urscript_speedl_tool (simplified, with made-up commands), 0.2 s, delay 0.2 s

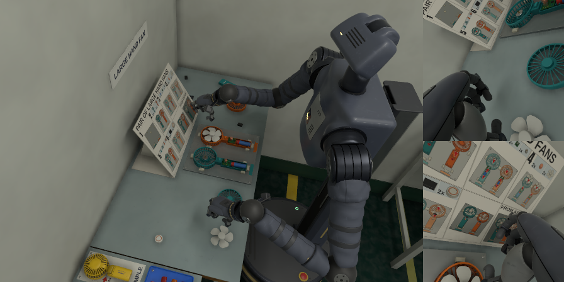R 19 1044 1022, -2 100 2, -79 -3 61, 29, tips 16 16 107, 16 78 108, 6 43 74, -10 40 66, -21 39 60. L 88 1077 549, -15 99 -8, 64 4 -77, 20, tips 16 -23 106, 17 -71 108, 6 -44 73, -10 -42 63, -21 -40 57. Base. Camera 1169, 4 76 64, 100 -6 0

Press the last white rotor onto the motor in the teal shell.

right: speedl(in_tool([-0.166, 0.074, 0.037, 0.00, -0.02, 0.74]), a=5)
right: rq_move(179)
right: set_thumb([0.000, 0.000, 0.000])
right: set_index([0.000, 0.000, 0.000])
right: set_middle([0.000, 0.000, 0.000])
right: set_ring([0.000, 0.000, 0.000])
right: set_little([0.000, 0.000, 0.000])
left: speedl(in_tool([-0.012, 0.058, 0.053, -0.02, 0.22, -0.01]), a=5)
left: rq_move(192)
left: set_thumb([0.000, 0.000, 0.000])
left: set_index([0.000, 0.000, 0.000])
left: set_middle([0.000, 0.000, 0.000])
left: set_ring([0.000, 0.005, 0.002])
left: set_little([0.000, 0.000, 0.000])
set_base([0.000, 0.000, 0.00])
